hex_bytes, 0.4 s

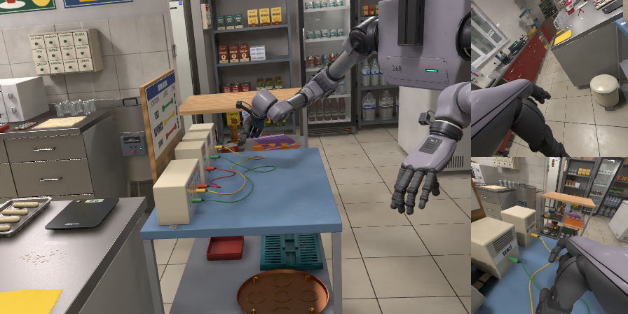R -16 478 1703, -44 90 -2, 7 5 100, 31, tips 16 15 109, 24 78 110, 5 43 74, -11 40 66, -27 38 59. L 358 410 901, 0 100 0, 87 0 49, 96, tips 15 12 123, 26 -105 124, 5 -106 125, -16 -106 122, -40 -102 103. Base. Camera 596, -3 30 95, 100 9 0

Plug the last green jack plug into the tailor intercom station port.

61E5596478E37E3619AB4800800800800800800800800800800800800800800800800800800800800800000800800800800800800800800800800800800800800800800800800
